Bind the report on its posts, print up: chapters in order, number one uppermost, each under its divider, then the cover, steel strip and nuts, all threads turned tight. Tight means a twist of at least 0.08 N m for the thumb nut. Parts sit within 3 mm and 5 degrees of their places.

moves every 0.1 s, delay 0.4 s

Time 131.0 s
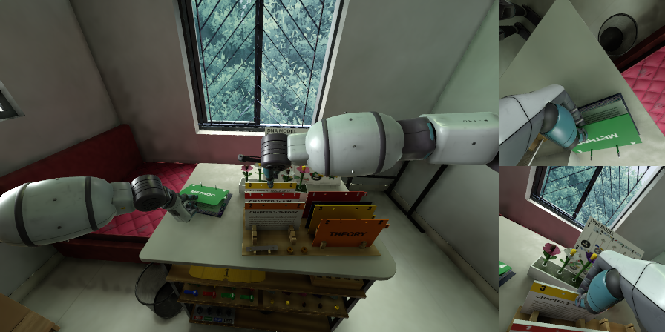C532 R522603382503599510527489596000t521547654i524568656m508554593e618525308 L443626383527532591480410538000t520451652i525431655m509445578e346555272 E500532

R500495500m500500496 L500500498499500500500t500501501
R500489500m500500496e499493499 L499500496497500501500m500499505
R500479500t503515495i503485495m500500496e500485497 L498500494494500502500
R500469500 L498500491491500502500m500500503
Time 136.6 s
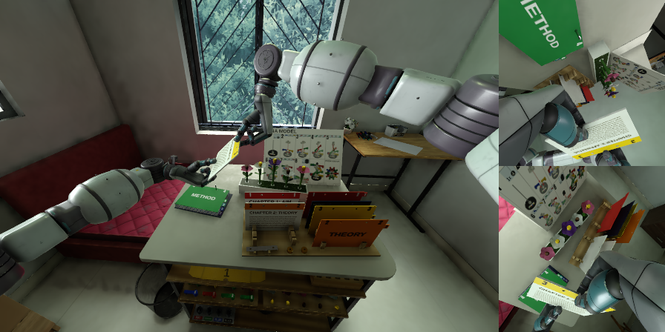C532 R492559386423563495563575481000t522547654i526569655m509556579e599520317 L467583387580440495442421520000t521450653i525432655m509446591e366586287 E500532

Lm500500496
Ri500502500
Rt501500500 Lm500500496
R504497500i500499500
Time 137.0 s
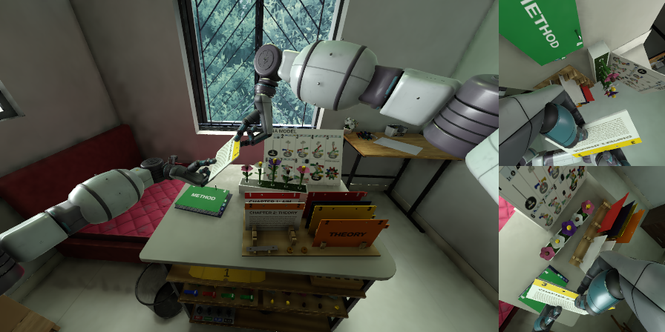C532 R492559386423563495563575481000t522545654i526571655m509556579e599520317 L467583387580440495442421520000t521450653i525432655m509446585e366586287 E500532

R508493501t500500501i500499500 L500500499500499501500
R514489501501499499500 L497502497498497502500m500498498
R516487501503496497500 L494503494496493504500
R513490500507491494500m500499505 L489506491493487508500
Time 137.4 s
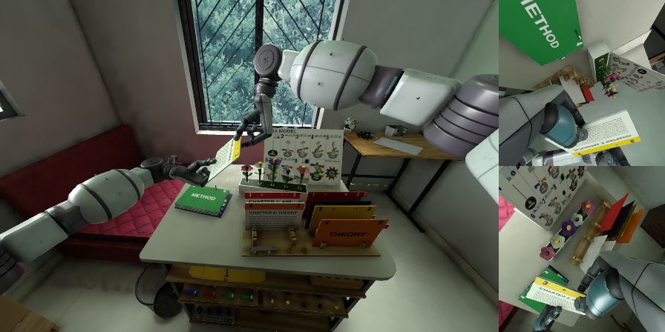C532 R493559386423563495563575481001t522543653i526574655m509556579e599520317 L467583387580440495442421520000t521450653i525432655m509446581e366586287 E500532

R508496499511486490500i499500500m500500507 L484509487490483511500
R503500499514481487500m500500507e496483497 L481511485489480513500
R500504499516479484500i499500500m500500507 L481510484488479514500
R500505498517478484500t499500499m500499506 L483510484487478515500
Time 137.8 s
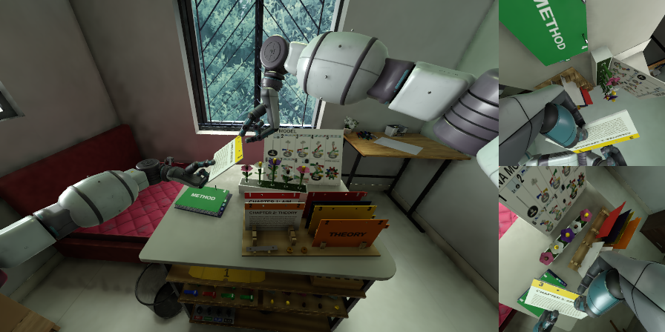C532 R498554386425566493566574487001t522543654i526573655m509556579e601518315 L466584386583444504445419519000t521450653i525432654m509444578e362585283 E500532

R500506498517478484500m500499505 L484511485488479514500
R500506498516480486500 L486509487489481513500
R499506498514482487500m500500502e500488496 L487508489490483512500
R500505499512483489500e502491496 L488507490490484511500
